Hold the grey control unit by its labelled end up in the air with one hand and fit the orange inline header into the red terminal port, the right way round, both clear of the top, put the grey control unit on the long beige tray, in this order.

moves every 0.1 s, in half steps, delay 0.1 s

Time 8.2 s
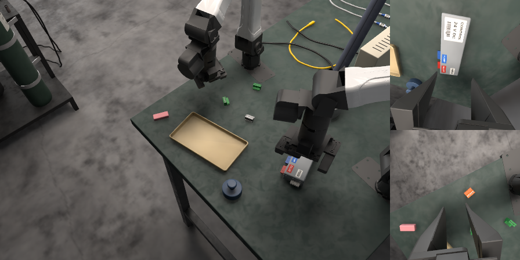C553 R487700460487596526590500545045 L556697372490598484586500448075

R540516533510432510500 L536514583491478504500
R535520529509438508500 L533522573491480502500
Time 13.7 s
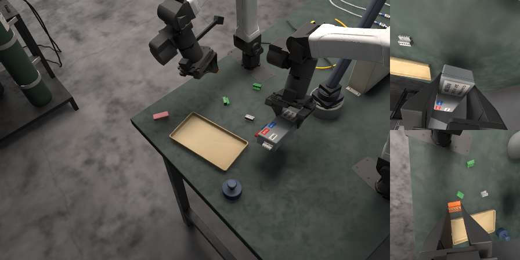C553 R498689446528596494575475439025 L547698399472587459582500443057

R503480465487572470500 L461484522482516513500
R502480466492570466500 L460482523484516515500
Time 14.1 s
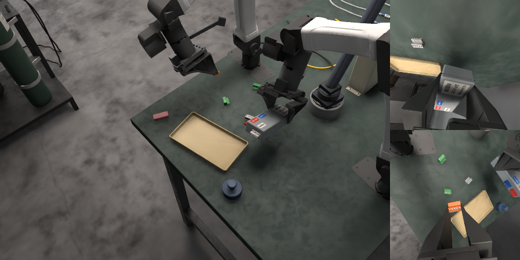C553 R499686441538589474538459417025 L541696403463581455576499436057

R502480466496570468500 L459482521484516515500
R501482469492572473500 L458482524485516517500
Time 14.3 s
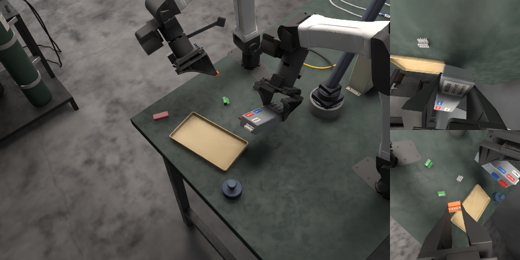C553 R499684438540585465516456412025 L538695405458578453573499432057

R499480468488572484500 L460482523485516517500
R495478466485574494500 L458482524485516517500
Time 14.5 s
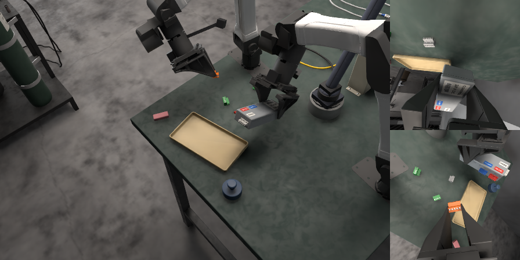C553 R499682435538581455493454412025 L535695408454575452570498429057

R495480464486576501500 L458482524485516517500
R495482464485576504500 L457482523486516518500
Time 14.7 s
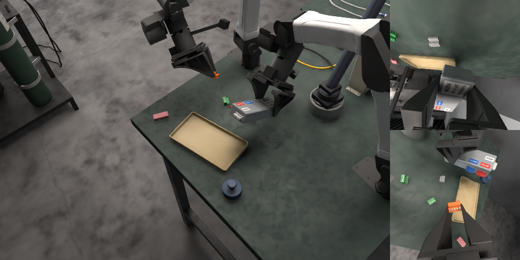C553 R499680432527579444474450417025 L532694410449571452567498426057

R493482468485578507500 L457480523487516520500
R493480468485576507500 L457478523487516520500
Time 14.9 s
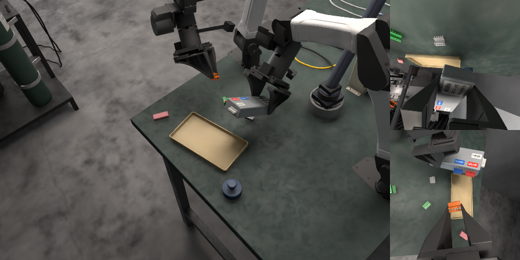C553 R498679429512577437457447427025 L529694412444568452564497423057

R495482471488570507500 L460478523487514520500
R493484475490562507500 L464478522489512518500
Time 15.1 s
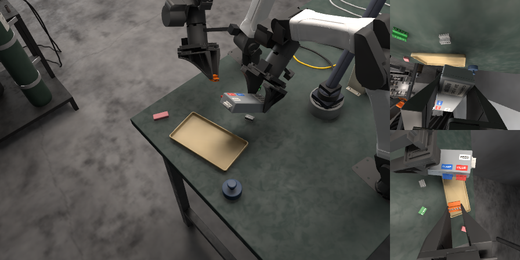C553 R498677426496574433443443441025 L526693414440564452560497420057

R493488480493550508500 L469480519491510514500
R495490486493536508500 L474482512492508513500
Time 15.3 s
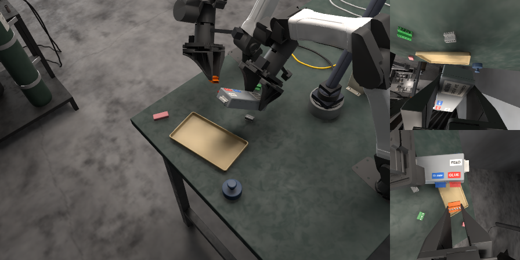C553 R497676424482572433435440453025 L524693416436560453558497418057

R497494492495522504500
L486484505
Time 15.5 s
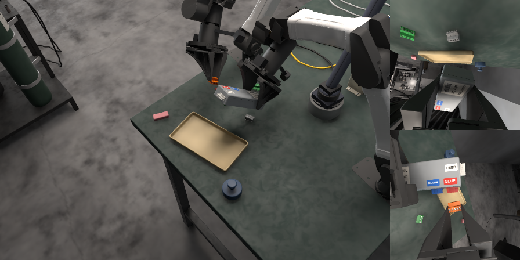C553 R497675423474571434432438461025 L523692416434559453556496417057

L490486503
hold
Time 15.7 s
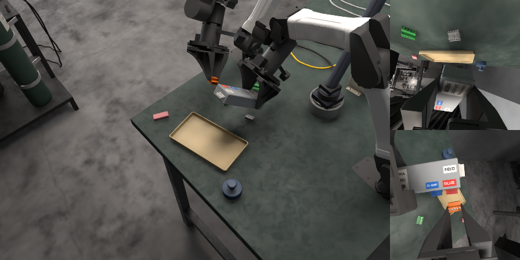C553 R497675423472570435431438463025 L522692417434558453556497417057

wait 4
R501502494497502502500
R502504493496504501500
